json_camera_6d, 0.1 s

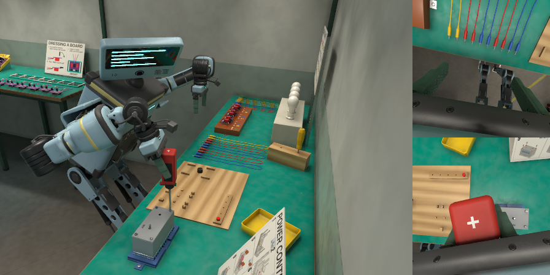R -117 100 920, 39 85 36, -7 42 -90, 42. L -31 -154 1525, -3 90 43, -32 40 -86, 110. Base. Camera 732, 4 -90 -43
{"right": {"position": [-0.117, 0.100, 0.920], "rotation": [0.918, -0.328, -0.224, -0.070, 0.421, -0.904], "gripper": 0.042}, "left": {"position": [-0.031, -0.154, 1.525], "rotation": [0.948, 0.164, -0.272, -0.316, 0.401, -0.860], "gripper": 0.110}, "base": [0.000, 0.000, 0.000]}

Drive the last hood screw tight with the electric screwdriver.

{"right": {"position": [-0.116, 0.108, 0.922], "rotation": [0.921, -0.319, -0.223, -0.071, 0.426, -0.902], "gripper": 0.020}, "left": {"position": [-0.031, -0.154, 1.524], "rotation": [0.948, 0.164, -0.272, -0.316, 0.401, -0.860], "gripper": 0.110}, "base": [0.000, 0.000, 0.000]}
